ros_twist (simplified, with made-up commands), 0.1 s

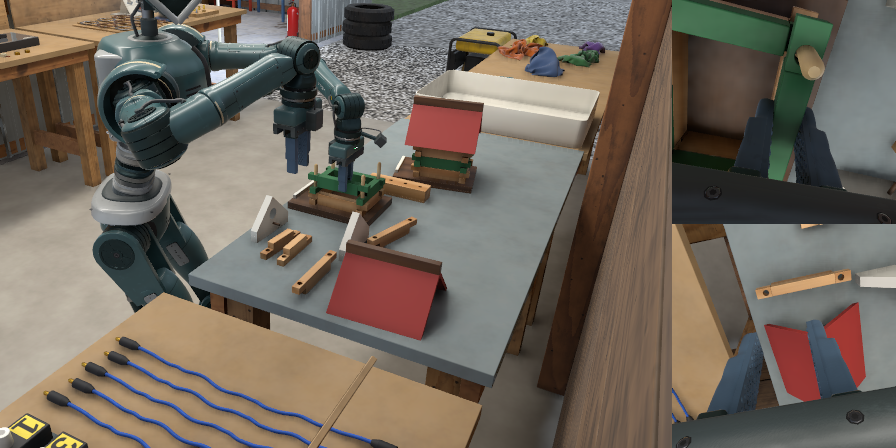R 371 -362 280, 0 0 -100, 48 88 0, 35. L 495 -41 91, -1 0 -100, -50 -87 0, 17. Base. Camera 364 -1481 736, 7 88 -47, 100 -6 4

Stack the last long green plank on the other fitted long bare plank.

right_twist: {linear: {x: 0.000, y: 0.000, z: 0.000}, angular: {x: 0.00, y: 0.00, z: 0.00}}
right_gripper: {position: 0.035}
left_twist: {linear: {x: 0.000, y: 0.000, z: -0.016}, angular: {x: 0.00, y: 0.00, z: 0.00}}
left_gripper: {position: 0.000}
cmd_vel: {linear: {x: 0.000, y: 0.000}, angular: {z: 0.00}}
